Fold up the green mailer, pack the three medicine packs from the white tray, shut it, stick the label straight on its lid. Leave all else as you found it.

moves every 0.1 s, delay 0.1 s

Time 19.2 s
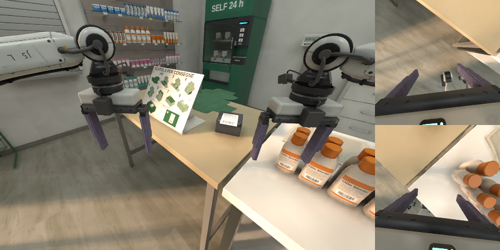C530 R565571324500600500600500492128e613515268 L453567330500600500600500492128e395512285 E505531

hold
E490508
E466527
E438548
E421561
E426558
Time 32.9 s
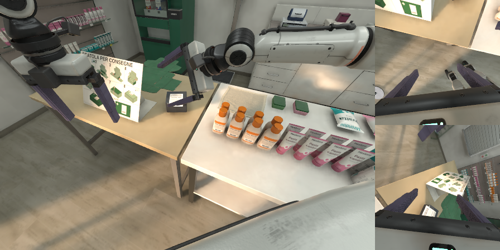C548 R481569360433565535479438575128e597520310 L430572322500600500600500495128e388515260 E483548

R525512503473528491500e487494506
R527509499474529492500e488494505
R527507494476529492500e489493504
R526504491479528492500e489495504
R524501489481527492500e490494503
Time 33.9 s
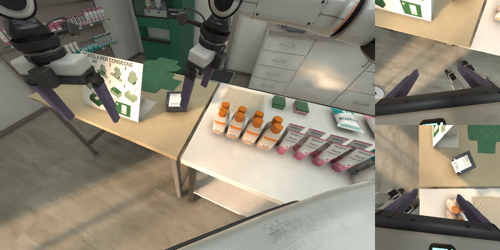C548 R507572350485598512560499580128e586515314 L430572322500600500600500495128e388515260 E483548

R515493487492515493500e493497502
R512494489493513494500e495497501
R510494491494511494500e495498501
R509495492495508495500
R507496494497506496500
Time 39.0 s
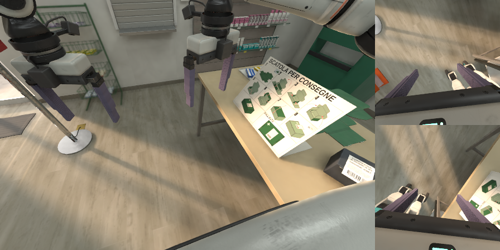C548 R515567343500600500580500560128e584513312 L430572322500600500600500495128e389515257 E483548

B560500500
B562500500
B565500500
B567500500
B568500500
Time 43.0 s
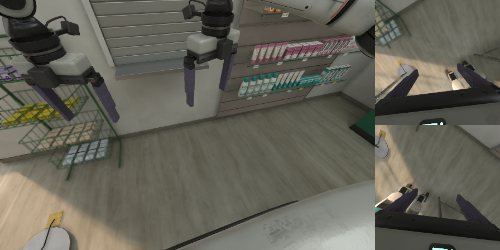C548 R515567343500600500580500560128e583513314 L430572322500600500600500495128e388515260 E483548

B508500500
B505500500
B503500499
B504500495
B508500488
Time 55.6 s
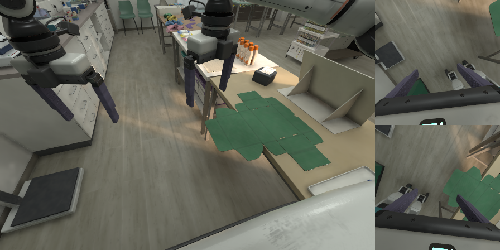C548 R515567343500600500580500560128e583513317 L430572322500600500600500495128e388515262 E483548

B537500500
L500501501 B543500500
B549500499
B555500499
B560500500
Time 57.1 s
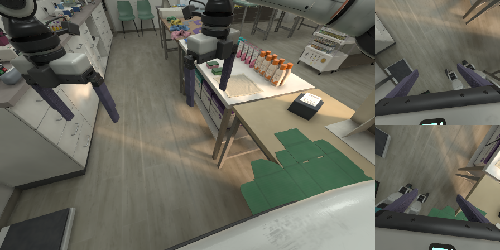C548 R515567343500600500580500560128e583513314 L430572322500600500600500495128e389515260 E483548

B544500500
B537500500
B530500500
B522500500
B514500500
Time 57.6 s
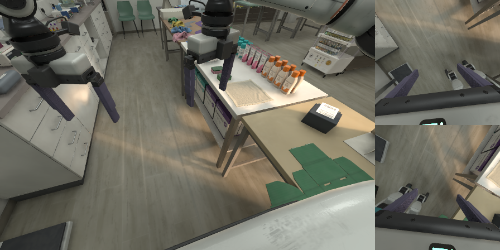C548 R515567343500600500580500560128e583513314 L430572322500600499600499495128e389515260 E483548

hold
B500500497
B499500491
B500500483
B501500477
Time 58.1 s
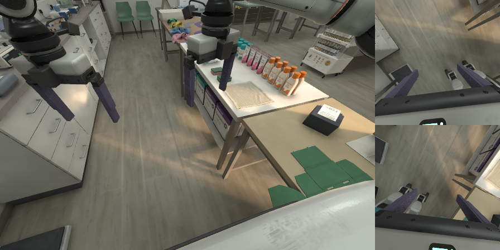C548 R515567343500600500580500560128e583513315 L430572322501600500600499495128e388515260 E483548

B501500471
R501500500 B500500465
L501499500 B500500458
B500500453
L501500501 B500500448
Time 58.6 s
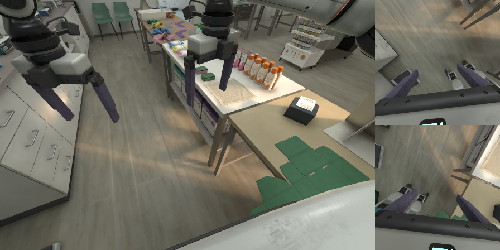C548 R515567343500600500580500560128e585513313 L430572322500600500600500495128e390515263 E483548

B500500442
B500500437
R501500500 B500500434
B500500430
L500500500 B500500427
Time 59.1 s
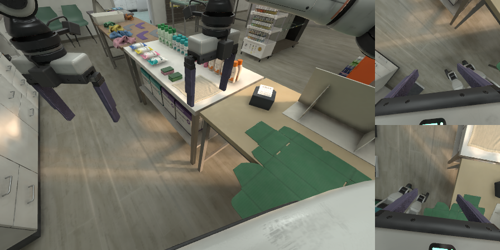C548 R515567343500600500580500560128e586513312 L430572322500600499600500495128e390515264 E483548

B500500424
B500500421
B500500419
R501500499 B500500418
B500500418
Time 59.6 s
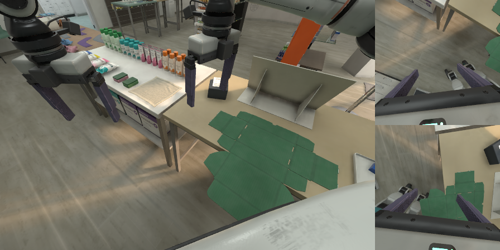C548 R515567343500600500580500560128e587513312 L430572322500600499600500495128e390515264 E483548

B500500417
B500500417
B500500418
B500500420
B500500422
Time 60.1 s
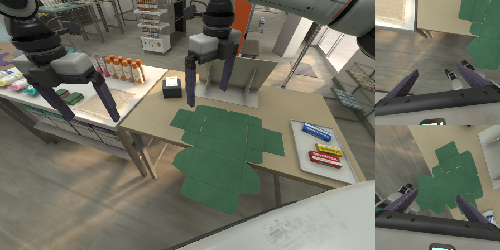C548 R515567343500600500580500560128e587513312 L430572322500600499600500495128e390515264 E483548

B500500425
B500500428
B500500431
B500500434
R499500500 B500500439
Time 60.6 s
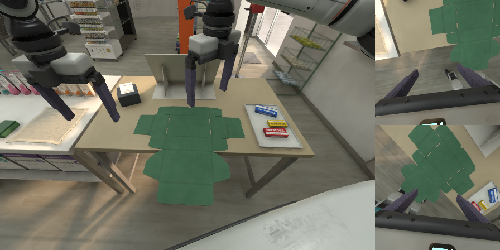C548 R515567343500600500580500560128e584513314 L430572322500600499600500495128e389515260 E483548

B500500444
B500500449
B500500454
B500500460
B500500466
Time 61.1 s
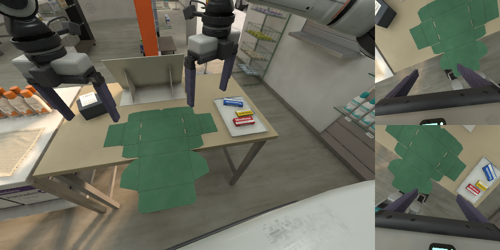C548 R515567343500600500580500560128e585513313 L430572322500600499600500495128e389515262 E483548

L499500499 B500500472
R499500500 B500500479
B500500486
R499500500 L499500500 B500500492
hold
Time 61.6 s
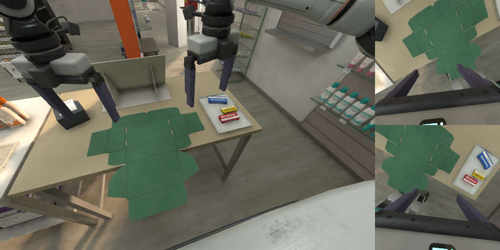C548 R515567343500600500580500560128e583513314 L430572322500600500600500495128e389515260 E483548

hold
hold
hold
R497509509502495499490 L496508501500499500490
R492519520505489498472 L492518501499497501472
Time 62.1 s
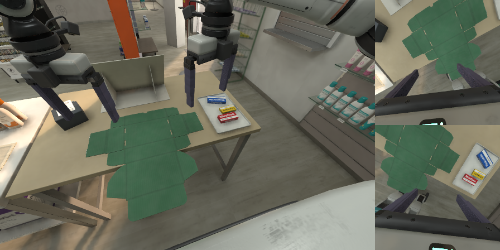C548 R515568344500600501579500561128e582513315 L429572322500600500600500495128e388515260 E483548

R488529530508484496500 L488528502499495501500
R486535537510480496460 L485534502499494501460
R485538539511479496471 L484535502499494501460
R485539539512478496474e482513507 L484535503499494501460
R485538540512478496500 L484536502499493501472
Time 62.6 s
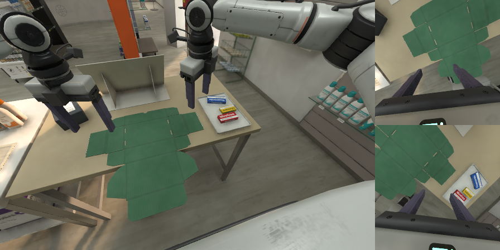C548 R507588364505598520550481585063e572521320 L421591323498600497600502507088e385524260 E483548

R485537540512478496482 L484536502499493501460e498511500
R485538540512478496500 L484535502499494502464e499513501
R485538540512478496483 L484535503499494502467e500514502
R484538540512478496500 L484536502499494501500
R484538540512478496482 L484536502499494501483
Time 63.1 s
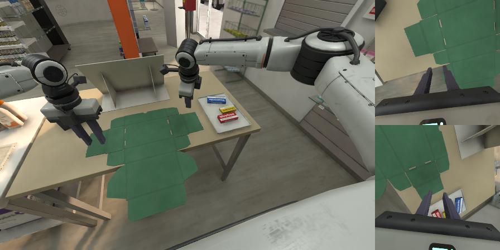C548 R499609386500591541509460591028e562532322 L412611324497600494598504519027e385532260 E483548

R485538540512478496500 L484536502499494501500
R485536539511479496490 L485534503499494501490
R488530533509482497500 L487528502499495501500
R491522524508487498500 L491521502500496501500
R495511513505493499500 L495510501
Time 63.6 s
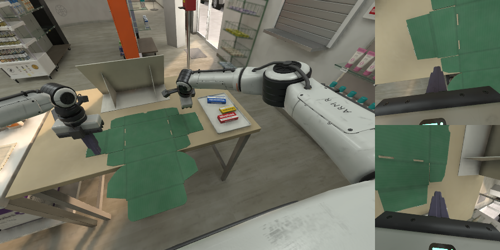C548 R492627404490584554476445580000e553546321 L405628325496600491596506529000e387541262 E483548

R498503504
L500500500
hold
R500503501 L500502500
R500516500 L499515500
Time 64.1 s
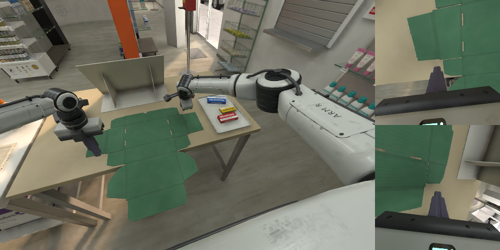C548 R491628405489583555474444579000e552547321 L404629326496600492595507529000e387541262 E483548

R499528499e489513497 L499528500
R499526500 L500526500
R499515501 L500516500e504505504
R501507500 L500507499
L500504500
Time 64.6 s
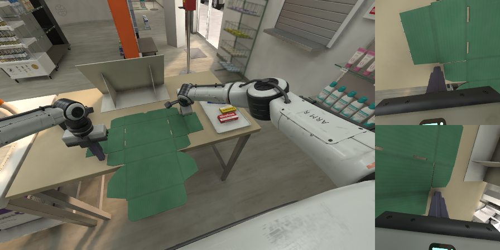C548 R491638406489582555474444579000e547553320 L404639326496600492595507529000e388546264 E483548

L500504500499500500500
hold
hold
R498503494498500499500 L503503505
R496502488496501498500 L504502511500501500500
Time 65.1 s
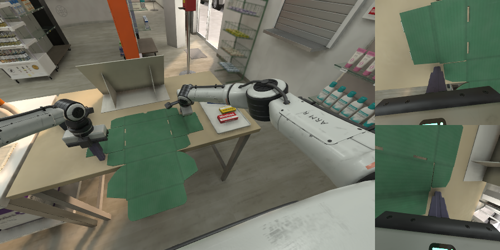C548 R491637405489582556474444578000e548552320 L404639326496600491595507529000e389546264 E483548

R499503484493504498500 L501502516501504500500
R506503483492508498500 L493502517501508501500
R514503477489513498500 L485502522500513507500
R518504469485517498500 L480501525498517515500
R518504465483518498500 L480501528499518521500
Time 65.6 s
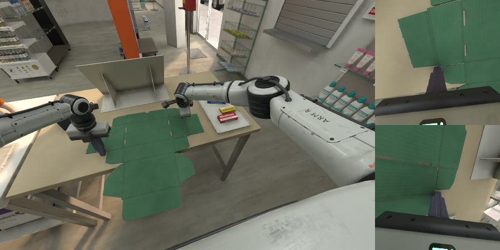C548 R495638393501591541489459591000e548550321 L400638336483598491598518510000e399547272 E483548

R516504462483518498500 L482500528500518522500
R514504459481519500500 L485501526502519519500
R512504455481519501500e508498501 L488501524503519516500
R511504452486519501500e518496502 L492501523503519512500
R509503451491518501500e527496502 L495501522503518508500
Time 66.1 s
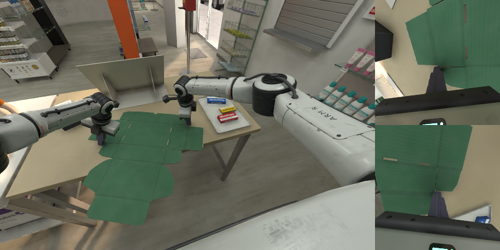C548 R502638370509599510523489597000e554548321 L393638349452587505585548478000e410548279 E483548

R508503449495518501500e529496501 L498502522502518504500e501496501
R506503447498518500500 L501502521501519502500
R503503448498518500500 L505502521501518501500
R501505448498518502500 L509502521501518500500
R500514451498518506500 L512502522501518500500
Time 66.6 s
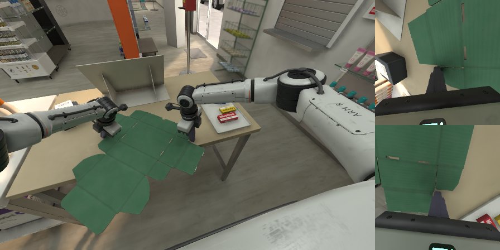C548 R505639346509600503552493585000e568547321 L394637359452585521572552454000e411547279 E483548

R500524452497517508500e523512494 L515502523502518500500
R498532446495516505500e511516495 L519502524502519501500
R499500504500501500510 L496501493499495500500
R499500504500501501505
L496501491499494499500
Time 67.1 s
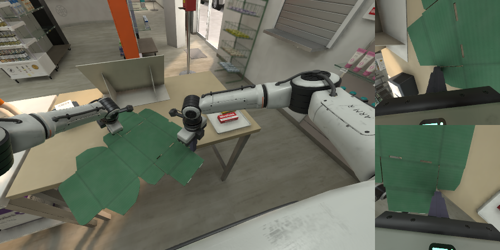C548 R505639339504600505563494577000e572547320 L396637364454584529564554445000e411548278 E483548

hold
hold
R506500500 L497501501502497502500
R511501498500499499500 L495502502504496504500
R509503498499496497500 L495502502503497503500
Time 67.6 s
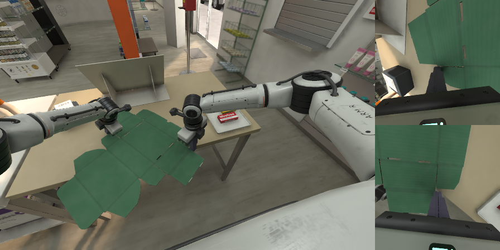C548 R508639338504600504563494578000e574547320 L395637364451582529565557449000e412548279 E483548

R501504497497495495500 L498502502
R489504494497500499500 L499503502499503499500
R481503488498507504500 L501503504498508497500
R482506471499513506500 L505503508497513496500
R486511455500517505500 L511503513497517496500
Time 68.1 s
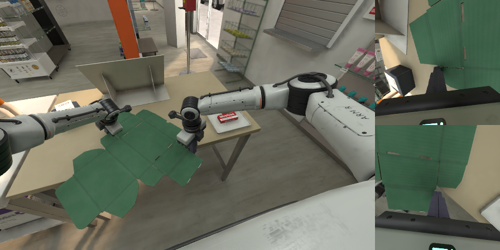C548 R503641334504600500565497576000e571550320 L395637365454584531562555444000e410548278 E483548

R488518454500518503500e496512498 L517503521500519499500
R488521461500519501500e489515498 L522502528504520502500
R487514468500519500500e487515498 L527502533507520504500
R486505473499519500500e486513498 L530502534508520504500
R484501475499519500500e485509499 L533502532508520503500
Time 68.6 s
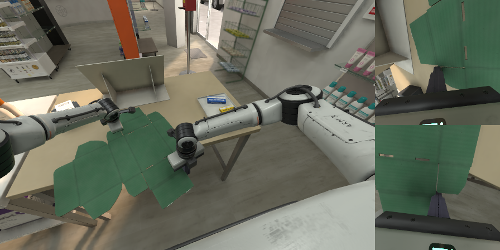C548 R497649311500600501588499548000e566558319 L406637377466581548538559428000e414550280 E483548

R483501474500519500500 L535502530508520502500
R479501472500518500500 L535503523505519501500
R476500470500518500500 L536502517503520499500
R473500470500519500500 L536502512501519499500e507502502
R471500472500519501500 L537503509501519500500
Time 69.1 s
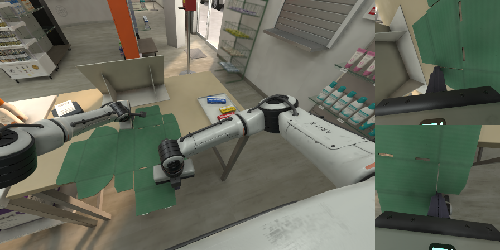C548 R484649294501600501599499511000e553564317 L426637390487575565506566425000e419553281 E483548

R469500476499519501500 L539502508501519502500
R468500481499518500500e467509490 L537502507502517504500
R473501488500514500500 L530502506502513504500
R480500494500510500500 L523502505502509504500
R490500498500506501500 L513502503
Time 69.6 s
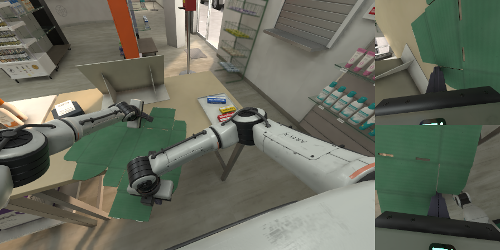C548 R469648285501600500598499481000e538569312 L442637393501573569481567429000e424555282 E483548

R497497499 L505502502
R502480497 L499498504501500500500
R504460495500499500500 L496493507503500500500
R505451497500495500500e501475511 L494482507
R506454501501488501508 L495473503500499500510
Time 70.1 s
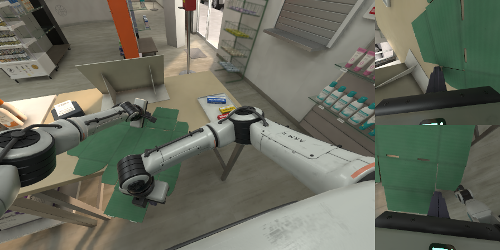C548 R469636283500600500598500480000e538563314 L443635395501571570480569431000e423554282 E483548

R509470511504472502500 L498474496497498499507
R512486520506456503511 L502480490495498497512
R513493525506449503500 L503489482491496494500e487482499
R513495526506447503508 L505496475488494491511e488486499
R513495526507447504500 L507499471486494490500e487490496
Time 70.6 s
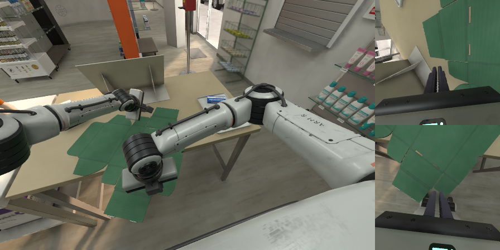C548 R475624293490599507582504558016e550552320 L443624388503579561490561422014e416544281 E483548

R513496525508447505506 L507500469486494490515e487492496
R513497524510447505500 L507501469486494490500
R514498524512448504505 L507501470485493490509
R514499524513448504500e537484497 L507501470485493490500
R513499524514449505505 L508500470485494490508
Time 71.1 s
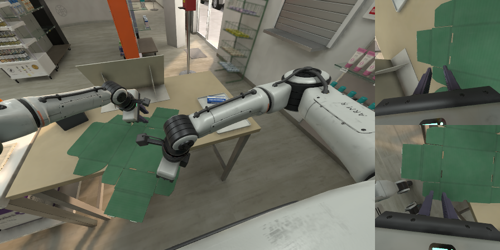C548 R482623306475597508505493600027e572543321 L447624373512590542509541409038e410541279 E483548

R513500521514452505500 L506500471486494490500
R513502519514454506505e531487491 L506501473487495491509
R512502519514457506500e525481492 L506501475488495492500
R512501518513460505500 L506500477489495492500
R511501516512463505503 L505500478489495492505
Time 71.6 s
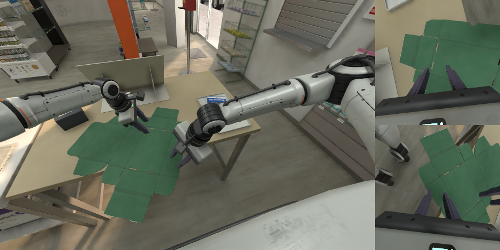C548 R489623317459591504430466563037e589536316 L451624358524595521524515404055e405542277 E483548

R509502514511466505500 L504500480490496493500
R508501513509472504500 L504500483492497495500e497500499
R505501508505484502500 L502500490495498497500
R501500502502494501500
hold
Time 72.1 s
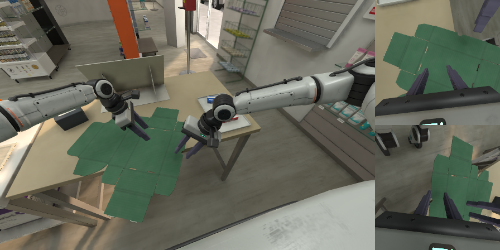C548 R493623323453588496413454518040e594537314 L452624350533594510531499405060e403542275 E483548

R500500500
R501501500 L501502500
R501506502500500502500 L502510501500499500500
R500511503501499504500 L502520503501498500500
R501516505501498506500 L503526503501498500500
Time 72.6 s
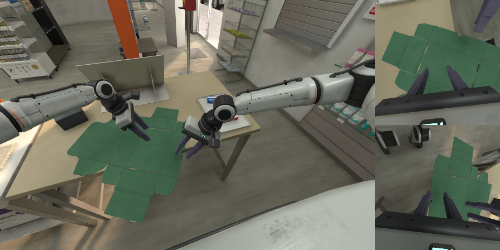C548 R493626324450587496414452517040e595539313 L453629350533594511532500405060e405545276 E483548

R501519506501498507500 L503527503501498500500
R501518506501499506500 L502523502
R501513504501500505500 L500516501
R501507503501500503500 L500508500
hold
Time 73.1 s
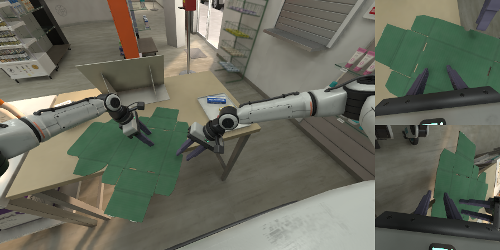C548 R494634326442581496419443515040e598546311 L454637352533594512534500406060e407551277 E483548

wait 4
L500507499
hold
hold
R495508501e493501504
R489515501
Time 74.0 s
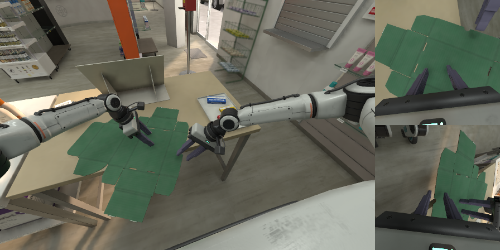C548 R493635327442581496419443515040e596546312 L454637352533594512534500406060e407551277 E483548

R487517501 L500508499
R488515501
R490501501
R492486502
R492478502500500499500
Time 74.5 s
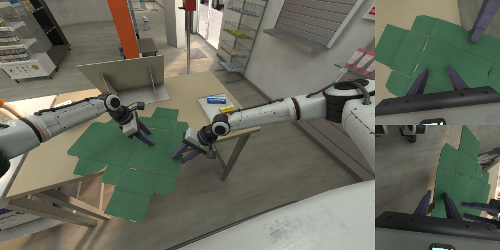C548 R487638327442582496419443515041e591548314 L454637352533594512534500406060e407551277 E483548

R491477502500500498500
R486478503500500498500
R481481505e484488508
R480485509500500500500e483491508 Le502500501
R483490514500500499500
